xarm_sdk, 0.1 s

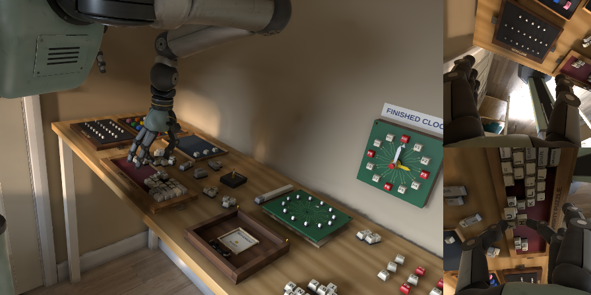R 385 -76 895, -3 0 -100, -94 35 2, 29, tips 0 -25 145, 23 78 145, 0 22 146, -23 79 145. L 476 321 1082, 0 0 -100, 0 -100 0, 126, tips 0 76 145, 23 -74 147, 0 -74 147, -23 -74 147. Base. Camera -318 -627 1317, 82 41 -39, 49 -86 12
right.set_servo_cartesian([385.2, -76.2, 895.3, 178.6, -0.6, -110.3])
right.set_gripper_position(193)
right.move_thumb(0.0, -24.6, 144.6)
right.move_index(23.0, 77.8, 145.3)
right.move_middle(0.0, 21.8, 146.2)
right.move_ring(-23.0, 79.2, 144.7)
left.set_servo_cartesian([476.4, 321.4, 1081.9, 180.0, 0.1, 0.0])
left.set_gripper_position(850)
left.move_thumb(0.0, 75.7, 144.9)
left.move_index(23.0, -74.1, 146.5)
left.move_middle(0.0, -74.1, 146.5)
left.move_ring(-23.0, -74.1, 146.5)
base.move(0.0, 0.0, 0.0)

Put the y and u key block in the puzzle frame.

right.set_servo_cartesian([374.5, -52.8, 881.7, 178.6, -0.6, -109.9])
right.set_gripper_position(96)
right.move_thumb(0.0, -16.8, 142.4)
right.move_index(23.0, 77.9, 145.0)
right.move_middle(0.0, 9.0, 142.2)
right.move_ring(-23.0, 78.5, 145.2)
left.set_servo_cartesian([476.6, 321.8, 1081.8, 180.0, 0.2, 0.0])
base.move(0.1, 0.0, 0.0)
